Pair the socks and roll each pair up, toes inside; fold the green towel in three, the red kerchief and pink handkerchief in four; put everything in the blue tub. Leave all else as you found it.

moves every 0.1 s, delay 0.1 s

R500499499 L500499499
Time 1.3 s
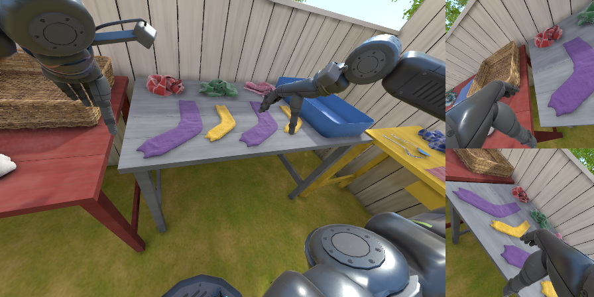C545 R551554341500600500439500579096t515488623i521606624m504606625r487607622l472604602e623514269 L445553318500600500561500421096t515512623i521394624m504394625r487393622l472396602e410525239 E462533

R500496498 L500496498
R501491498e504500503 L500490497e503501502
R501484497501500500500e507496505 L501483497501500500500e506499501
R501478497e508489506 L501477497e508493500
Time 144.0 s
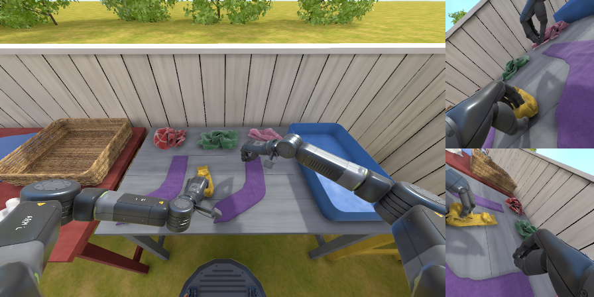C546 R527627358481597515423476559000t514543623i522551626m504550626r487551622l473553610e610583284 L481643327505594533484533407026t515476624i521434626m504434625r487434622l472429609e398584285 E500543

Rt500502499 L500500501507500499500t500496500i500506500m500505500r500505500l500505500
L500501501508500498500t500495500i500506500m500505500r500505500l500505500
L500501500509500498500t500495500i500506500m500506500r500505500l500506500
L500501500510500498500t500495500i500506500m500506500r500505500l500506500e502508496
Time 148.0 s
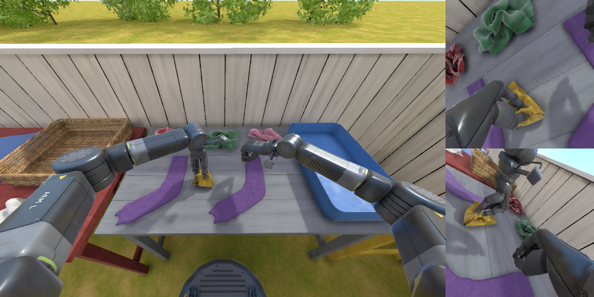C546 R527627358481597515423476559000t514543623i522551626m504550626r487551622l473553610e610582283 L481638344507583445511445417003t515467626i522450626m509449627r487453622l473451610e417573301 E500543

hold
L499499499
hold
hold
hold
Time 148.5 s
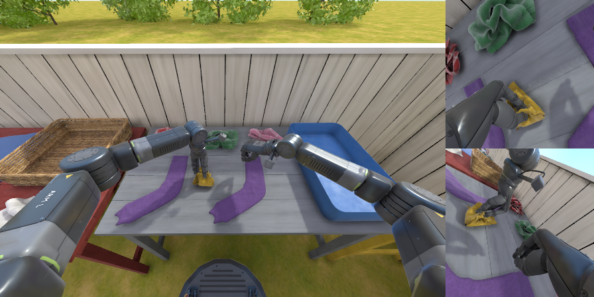C546 R527627358481597515423476559000t514543623i522551626m504550626r487551622l473553610e610582283 L480638345508581442512441420003t515467626i522450626m509449626r487453622l473451610e419573302 E500543

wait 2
L501499498502497500500
L502499498503494500500
L503499497504490500500e497498500
L504499497505487501500
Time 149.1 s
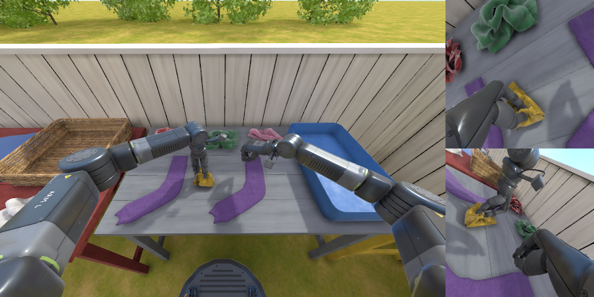C546 R527627358481597515423476559000t514543623i522551626m504550626r487551622l473553610e610582283 L481638345510582444515443419003t515467626i522450626m509449627r487453622l473451610e419573302 E500543

L503499497506487501500
L502500496507488502500
L502500496510493503500
L502501496512499504500
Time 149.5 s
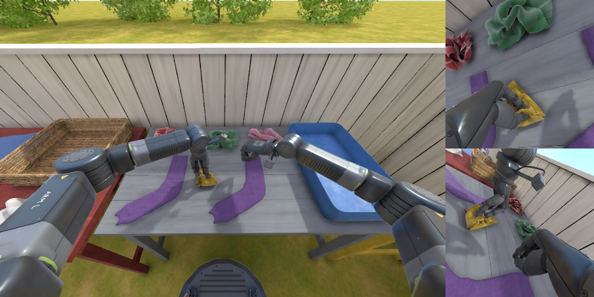C546 R527627358481597515423476559000t514543623i522551626m504550626r487551622l473553610e610582283 L483638344518587454531450419003t514467625i522450626m509449627r487453622l473451610e417573301 E500543

L501502496514502505500
L500503496514502505500
L500503497511501504500
L500502498508501503500
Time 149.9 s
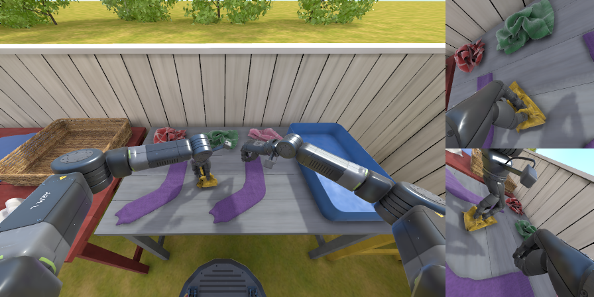C546 R527627358481597515423476559000t514543623i522551626m504550626r487551622l473553610e610582283 L483640344512595471534469411003t514467625i522450626m509449627r487453622l473451610e415573300 E500543

L500501498
hold
hold
hold
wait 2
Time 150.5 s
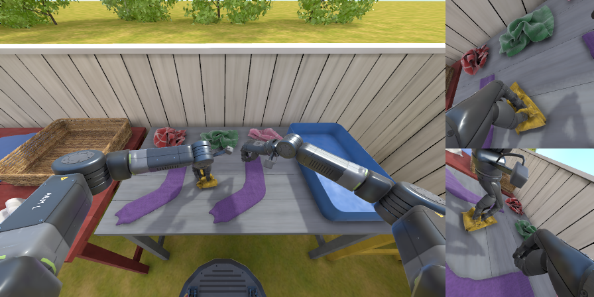C546 R527627358481597515423476559000t514543623i522551626m504550626r487551622l473553610e610582283 L483641344509597477534476409003t514467625i522450626m509449627r487453622l473451610e415574300 E500543

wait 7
L500500497507501503500
L501500494512501505500t504467486i497515493m496509494r500495501l498496501e502499501
L501500495511502504500t501492497i499493501m496493499r499481502l497486502
L500498500507502502500t501515499i499475500m497479499r499472502l498473501
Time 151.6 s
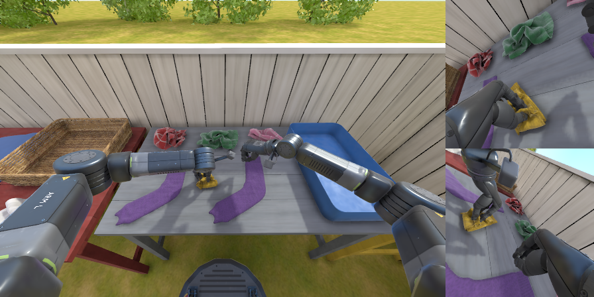C546 R527627358481597515423476559000t514543623i522551626m504550626r487551622l473553610e610583283 L484641343504599488533487407003t515466625i525449626m506447627r487451622l472449610e416574300 E500543

L498499502504501501500t500523499i496472499m499477499r500475499l500474500
L498499503502501501500t501527500i498476498m499482499r502486498
L498500503501502501500t500513500m499487499r501492498l502491498
L499499503502502501500t500503500i500496500m499493500r501494499l502494498
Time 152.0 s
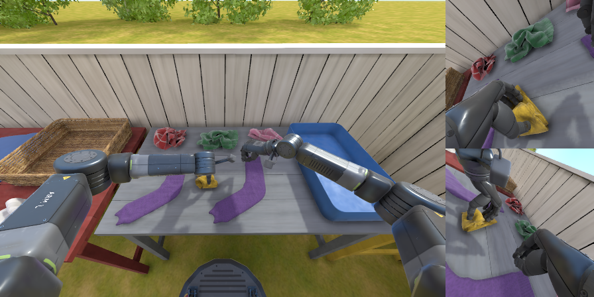C546 R527627358481597515423476559000t514543623i522551626m504550626r487551622l473553610e610582283 L483641344502600493532492405051t515488624i521420625m504424626r487423622l471421611e416574300 E500543

L499499502
L499498502501501500500m500499500
L499499503501502500500r500499500
L499499503
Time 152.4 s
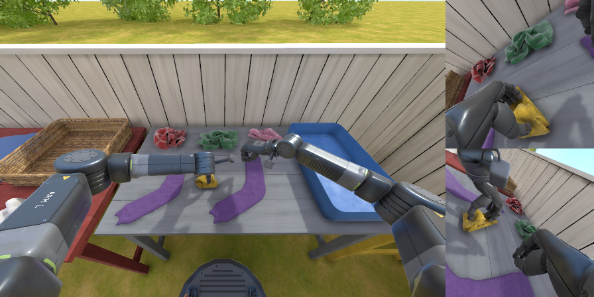C546 R527627358481597515423476559000t514543623i522551626m504550626r487551622l473553610e610583283 L483641346501600494530494405055t515488624i521418625m504418625r488418622l473416609e416574301 E500543

L499499502501501500500
L499498502501501500500
L499499503501502500500
L499499503501502500500
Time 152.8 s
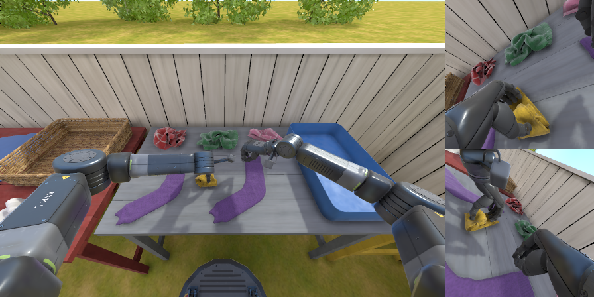C546 R527627358481597515423476559000t514543623i522551626m504550626r487551622l473553610e610582283 L483641347501600496528495404055t515488624i521418625m504418625r488418622l473416609e415573300 E500543

L499499503
Rt501503500 L499499503501501500500
L499499502
L499499501500501500500
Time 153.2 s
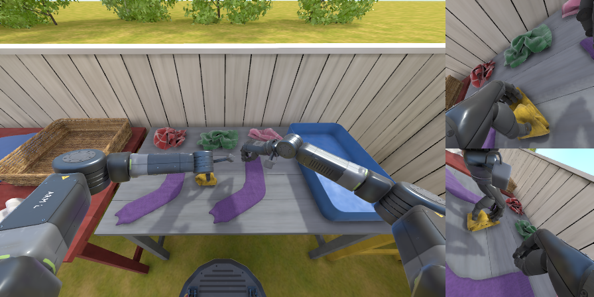C546 R527627358481597515423476559000t514543623i522551626m504550626r487551622l473553610e610582283 L482641349501600497526497403055t515488624i521418625m504418625r488418622l473416609e415573300 E500543

Rt501502499 L499499500500501500500
hold
hold
hold
L500489499501502500500t500497500i500503500m500503500r500503500l500504500
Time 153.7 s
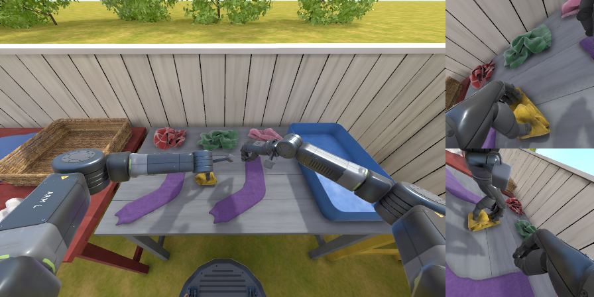C546 R527627358481597515423476559000t514543623i522551626m504550626r487551622l473553610e610582283 L482641349501600497525497403055t515488624i521418625m504418625r488418622l473416609e415573300 E500543

L500479499502504500500t500495500i500505500m500505500r500505500l500506500
L498469498502508500500t500495500i500505500m500505500l500506500e489481500
L494467496502512500500t500495500i500505500m500505500r500505500e482478497
L486469491502515500500t500498500i500502500m500501500r500506500l500505500e472478491
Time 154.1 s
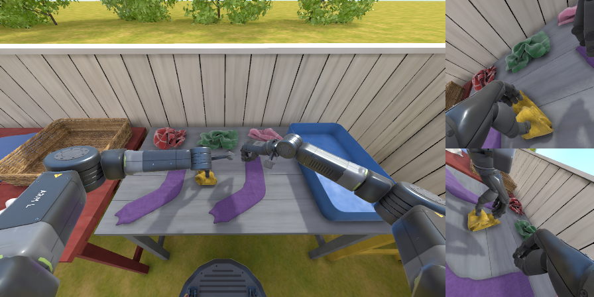C546 R527627358481597515423476559000t514543623i522551626m504550626r487551622l473553610e610582283 L482634349500600499519499402047t515484624i521423626m504423625r488422622l473421609e412569300 E500543

L476475486501516500500t500490498i500506499m500503499r500503500l500501500
L467480482500516500500t500499500i500501500m500501500r499500500
L462482479499516500500t500493499i500504499m500503499r500498500
L461486476499515500500t500503501i500498501m500500501
